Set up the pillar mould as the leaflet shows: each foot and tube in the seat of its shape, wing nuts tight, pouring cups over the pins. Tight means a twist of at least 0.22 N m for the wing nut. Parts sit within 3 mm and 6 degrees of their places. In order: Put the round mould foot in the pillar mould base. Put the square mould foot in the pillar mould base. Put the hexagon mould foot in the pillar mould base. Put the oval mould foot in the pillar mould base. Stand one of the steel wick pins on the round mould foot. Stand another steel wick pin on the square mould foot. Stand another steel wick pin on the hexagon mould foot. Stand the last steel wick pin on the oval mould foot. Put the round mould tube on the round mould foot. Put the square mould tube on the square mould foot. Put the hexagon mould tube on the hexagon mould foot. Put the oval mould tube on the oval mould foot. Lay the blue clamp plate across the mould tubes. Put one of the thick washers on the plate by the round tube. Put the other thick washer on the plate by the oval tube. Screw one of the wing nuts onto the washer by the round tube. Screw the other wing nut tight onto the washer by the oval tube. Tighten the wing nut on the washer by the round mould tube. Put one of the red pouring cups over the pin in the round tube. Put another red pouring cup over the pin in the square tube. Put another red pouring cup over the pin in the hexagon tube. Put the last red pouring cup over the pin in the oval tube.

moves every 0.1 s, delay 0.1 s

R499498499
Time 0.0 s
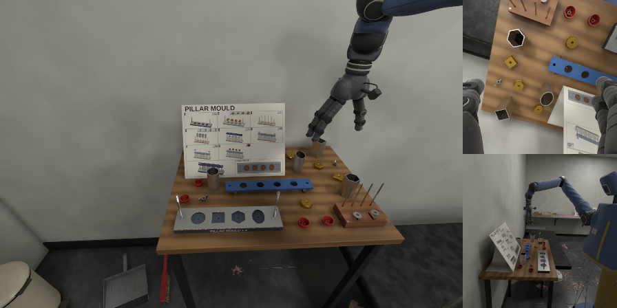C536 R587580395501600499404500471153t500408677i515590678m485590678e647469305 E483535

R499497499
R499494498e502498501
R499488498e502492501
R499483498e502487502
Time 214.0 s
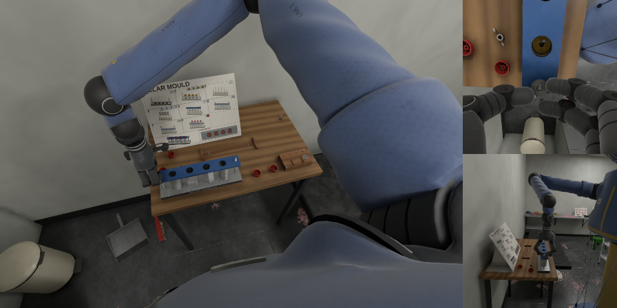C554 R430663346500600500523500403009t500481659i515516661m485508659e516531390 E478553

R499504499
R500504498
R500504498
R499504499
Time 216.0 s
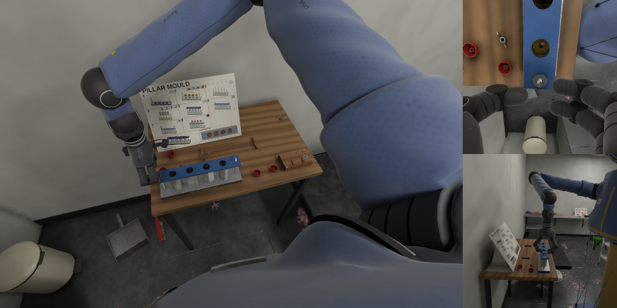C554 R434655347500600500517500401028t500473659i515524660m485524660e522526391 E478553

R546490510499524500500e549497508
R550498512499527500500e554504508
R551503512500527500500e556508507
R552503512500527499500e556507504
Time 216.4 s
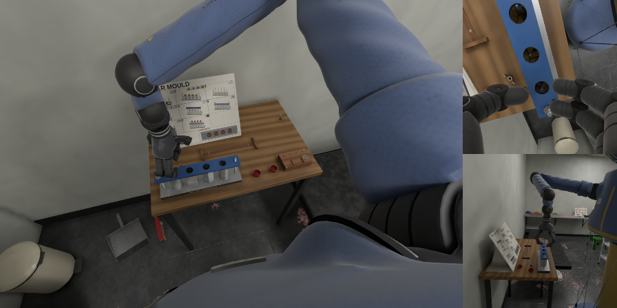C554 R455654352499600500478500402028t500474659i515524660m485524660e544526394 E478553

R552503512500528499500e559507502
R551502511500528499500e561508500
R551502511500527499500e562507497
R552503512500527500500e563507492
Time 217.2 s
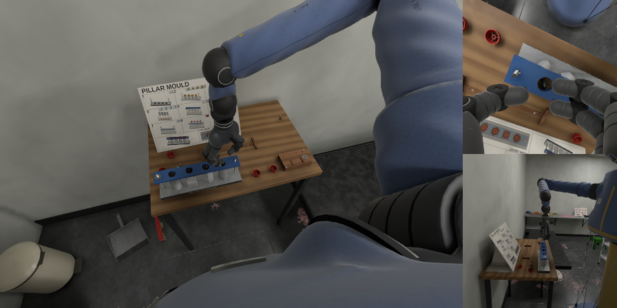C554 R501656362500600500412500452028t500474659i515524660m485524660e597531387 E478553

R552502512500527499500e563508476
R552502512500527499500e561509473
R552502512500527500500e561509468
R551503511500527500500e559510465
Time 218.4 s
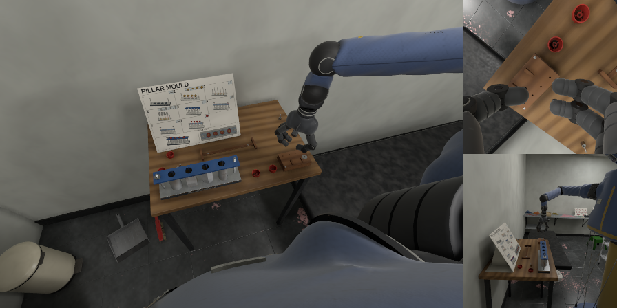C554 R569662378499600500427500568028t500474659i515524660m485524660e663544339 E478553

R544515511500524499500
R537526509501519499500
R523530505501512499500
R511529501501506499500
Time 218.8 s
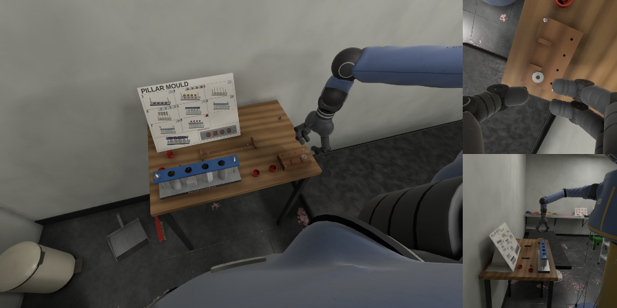C554 R585672382500600499450501586028t500474659i515524660m485524660e670549329 E478553

R502521500
R499512499
R500504498500500500500
hold
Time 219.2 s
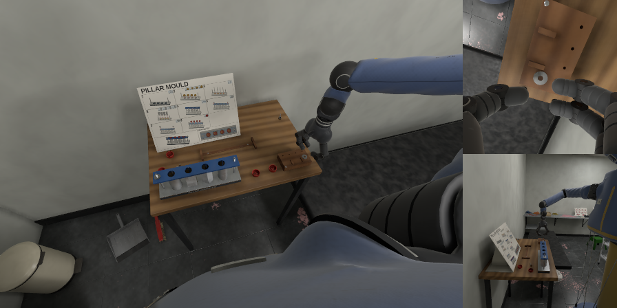C554 R586679382500600499451501587028t500474659i515524660m485524660e669550330 E478553

hold
hold
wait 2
R498498499
hold
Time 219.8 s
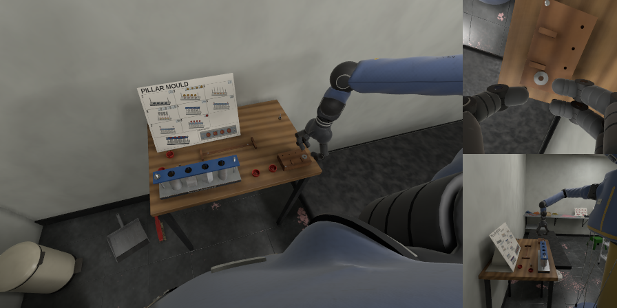C554 R586679382500600499451501587028t500474659i515524660m485524660e669550330 E478553

R498498499
hold
hold
hold
R500505499501500500500
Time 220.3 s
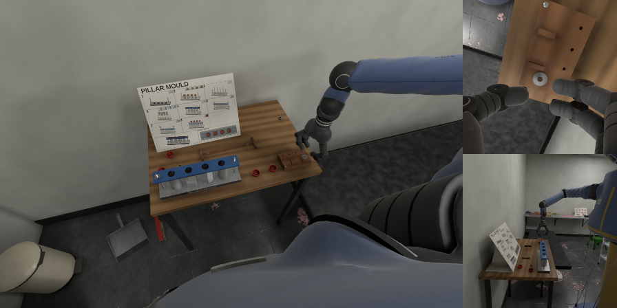C554 R586678383500600499451501587028t500474659i515524660m485524660e669550331 E478553

R500512499
R500514499
R499513499
R499510498
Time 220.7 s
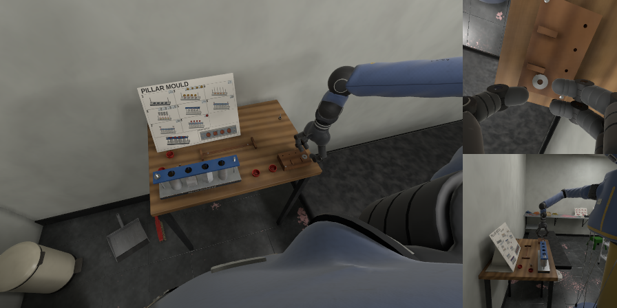C554 R586684383500600500451500587028t500474659i515524660m485524660e668551333 E478553

R500507498
R500504499
R500502499
R499501499
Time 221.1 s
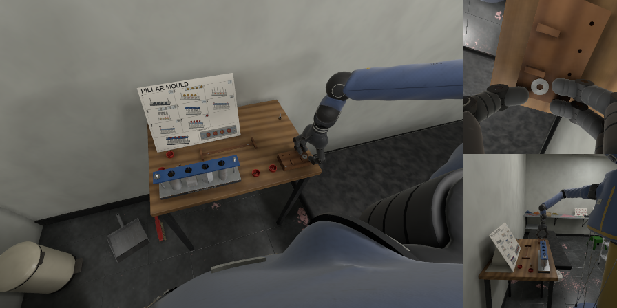C554 R586687383500600500451500587028t500474659i515524660m485524660e667551333 E478553

R499501498
hold
Rt500499500
R499500499
hold
Rt500504501i500497501m500496501
Ri500496501
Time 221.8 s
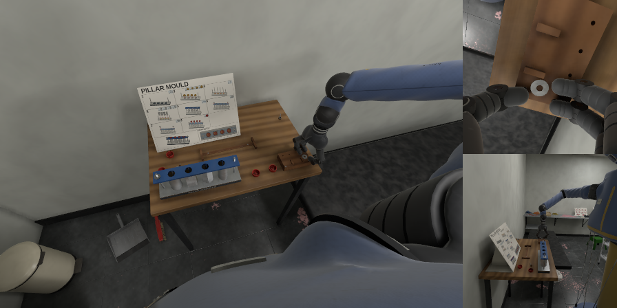C554 R586688383500600500451500587027t500474658i515524659m485524660e667551334 E478553

Rm500495500
R500500498t500503500i500495500m500495500
R500499498t500503500i500495500m500495500
Rt500503500i500495500m500495500
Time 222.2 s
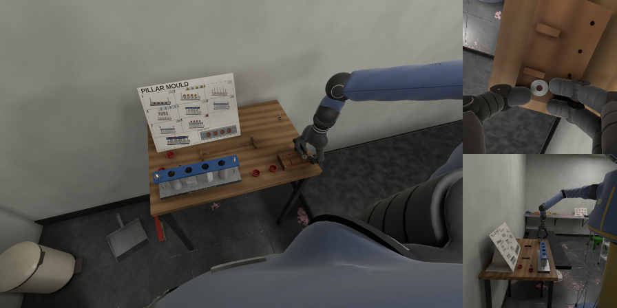C554 R586688383500600500451500587018t500479658i515519660m485518660e667551334 E478553

Rt500503500i500495500m500495500
Rt500499500i500499500m500495500
Rm500495500
Rm500495500
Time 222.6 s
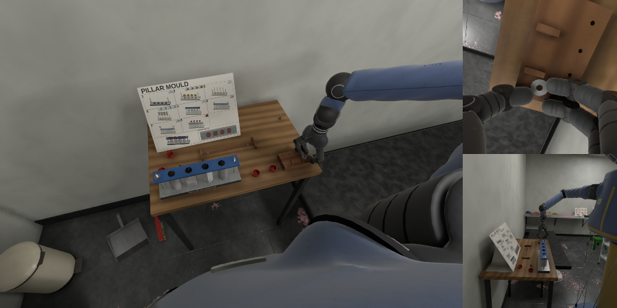C554 R586687383500600500451500587012t500480659i515516660m485512660e667551334 E478553

Rm500495500
Rt500503499i500498499m500500499
Rt500505499i500497499m500500499
Ri500496499m500500499
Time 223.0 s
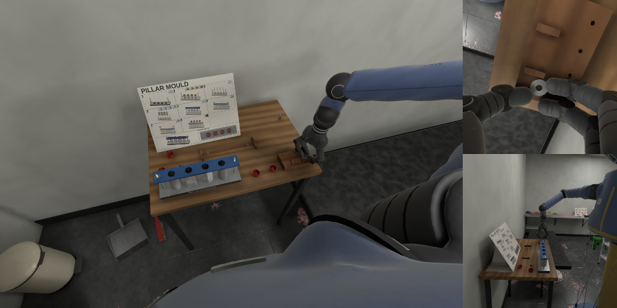C554 R586688383500600500451500587010t500480658i515517660m485509659e667551333 E478553

hold
hold
R499495499
R499489499500499500500
R496479498500496500500
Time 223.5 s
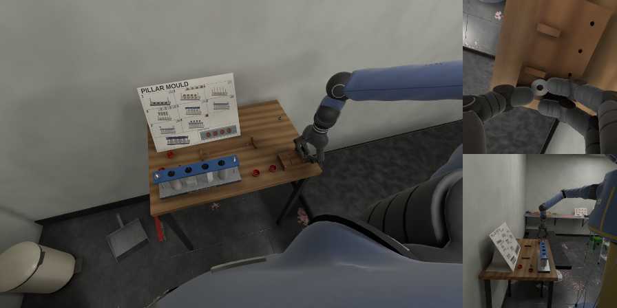C554 R586686383500600500451500587009t500481659i515517661m485508659e668551332 E478553

R490472496501491500500
R477472494501480500500
R466477491500469499500
R460483490500464499500e479490528
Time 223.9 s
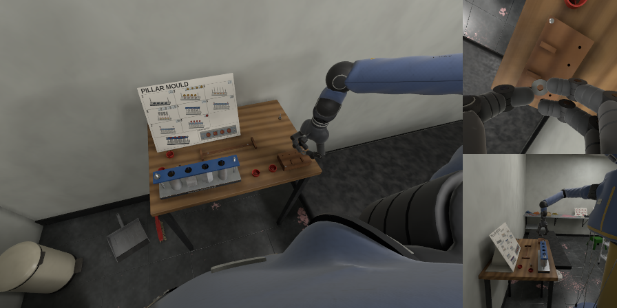C554 R577675381500600501428499569009t500481659i515517661m485508659e666549336 E478553

R459488490499462499500
R460489490500462499500
R460489488500462500500
R460488488500462500500e475492527
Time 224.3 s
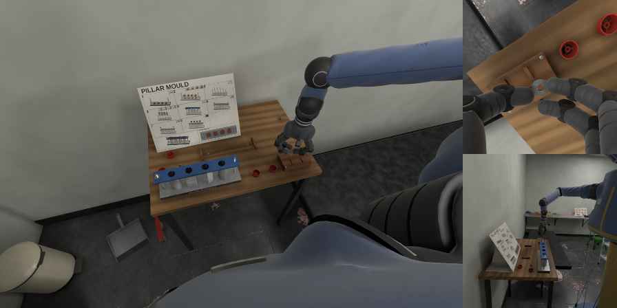C554 R562671377500600501404500526009t500481659i515517661m485508659e658546346 E478553

R459488488500462500500e471490529
R459488489500462500500e470489528
R459488489500462500500
R459489489500462500500
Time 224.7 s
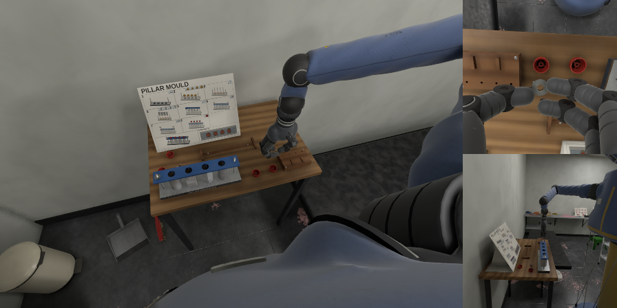C554 R542666373500600501407500462009t500481659i515517661m485508659e641540363 E478553

R460489488500462500500e466491525
R460489489500463500500e465489524
R459488489500462500500t500502499i500494497e463490523
R460489488500462499500e461492523
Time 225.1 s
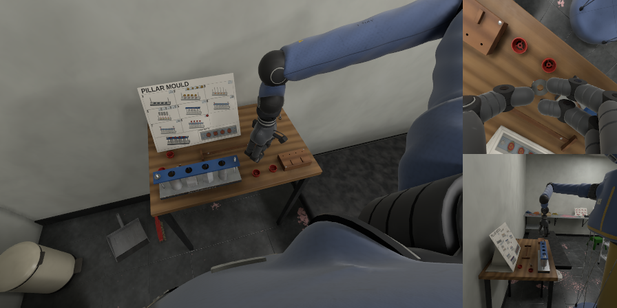C554 R527662369500600501437500422009t500481659i515517661m485508659e628536372 E478553

R460488489500463500500e461491520
R460489489500463500500e463491518
R463490489500465500500e464493515
R468490491500470500500e470493512
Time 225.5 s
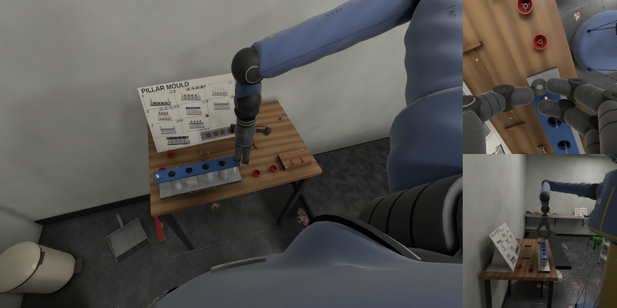C554 R509657364500600500495500400009t500481659i515517661m485508659e605531384 E478553

R474491493500476500500e476494509
R483495494500483500500e486498505
R490497496500491501500e496500501
R495497498500496501500e500501499
